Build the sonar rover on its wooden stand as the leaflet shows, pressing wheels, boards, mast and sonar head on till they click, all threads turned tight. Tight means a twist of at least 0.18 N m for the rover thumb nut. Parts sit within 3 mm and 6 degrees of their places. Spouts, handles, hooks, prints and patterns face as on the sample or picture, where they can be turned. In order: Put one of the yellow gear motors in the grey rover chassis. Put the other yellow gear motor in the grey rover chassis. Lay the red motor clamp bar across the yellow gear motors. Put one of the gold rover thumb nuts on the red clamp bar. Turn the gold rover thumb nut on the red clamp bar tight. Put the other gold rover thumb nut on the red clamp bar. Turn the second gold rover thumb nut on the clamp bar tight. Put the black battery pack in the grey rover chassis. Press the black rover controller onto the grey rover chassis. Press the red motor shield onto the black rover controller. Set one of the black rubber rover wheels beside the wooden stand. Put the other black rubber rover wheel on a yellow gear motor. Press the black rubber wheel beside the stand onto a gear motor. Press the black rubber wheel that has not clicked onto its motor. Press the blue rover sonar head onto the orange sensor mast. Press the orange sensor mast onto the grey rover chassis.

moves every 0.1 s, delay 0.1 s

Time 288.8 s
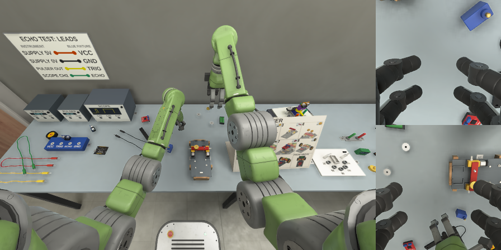C552 R529615379500600500501500400074t518455646i518545647m482545647r482455647e540577306 L480664374493599513413500451037t518526647i518474647m482474646r482526646e464614292 E500552

B506504488
B512509474
B519513460
B525517447
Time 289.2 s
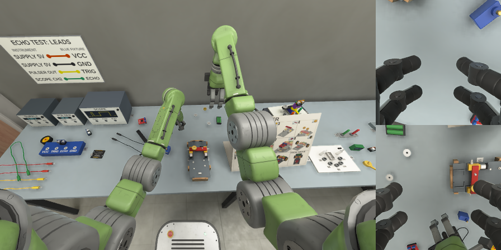C552 R529615380500600500501500400074t518455646i518545647m482545647r482455647e539577308 L480664375493599514413500451037t518526647i518474647m482474646r482526646e464615293 E500552

B530520437
B533522429
B536523424
B538524421
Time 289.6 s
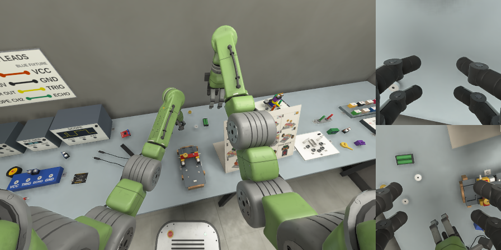C552 R530615379501600500501500400074t518455646i518545647m482545647r482455647e540577306 L480664374493599513413500451037t518526647i518474647m482474646r482526646e465614292 E500552

L501499498 B538524421
B536524424
B534522428
B530520436
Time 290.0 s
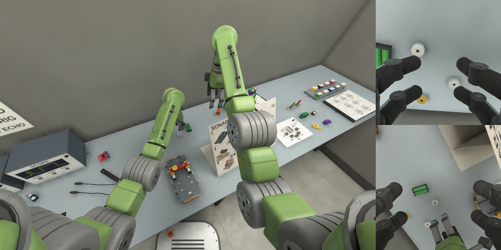C552 R530615379500600500501500400074t518455646i518545647m482545647r482455647e540577306 L480664374493599513413500451037t518526647i518474647m482474646r482526646e464615291 E500552

B525517446
B519514458
B513509471
B507504486
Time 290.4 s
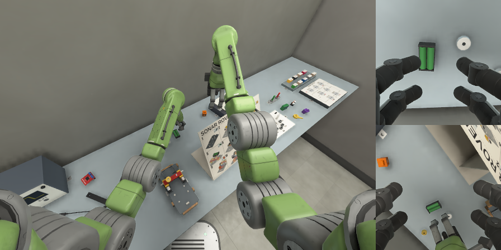C552 R530615378500600500501500400074t518455646i518545647m482545647r482455647e540577305 L480664373493599513413500451037t518526647i518474647m482474646r482526646e464615290 E500552

hold
hold
hold
hold
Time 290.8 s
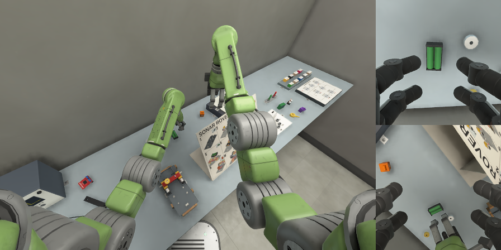C552 R529615379500600500501500400074t518455646i518545647m482545647r482455647e540577306 L480664374493599514413500451037t518526647i518474647m482474646r482526646e464615292 E500552

hold
L491503503500499500500t500499500i500502500m500501500r500499500e497495503
L482505506500497500500t500497499i500504499m500504499r500497499
L471508510500494500500t500489497i500516495m500515496r500485496
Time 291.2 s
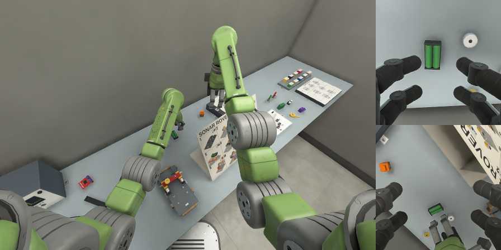C552 R529616379500600500501500400074t518455646i518545647m482545647r482455647e540578306 L477666375492599513414500450034t518525646i518475647m482475646r482525646e463615292 E500552

L463512513500491500500t500498500i500503500m500502500r500498500
L457513516501489500500t500491498i500512497m500512497r500488497
L456514517501489500500t500504501i500494502m500494502r500505502
L457513517500489500500t500504501r500505502
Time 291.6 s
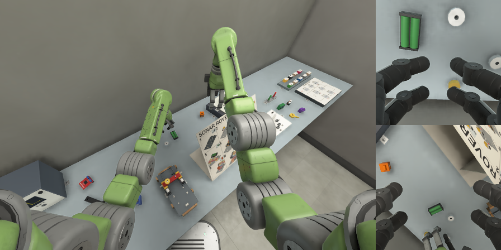C552 R529616379500600500501500400074t518455646i518545647m482545647r482455647e540578306 L460672382491599512421500438016t518517645i518485644m482485644r482516644e457614297 E500552

L461512515500490501500i500492502
L469509511501493501500
L479506507
L490502503501499500500
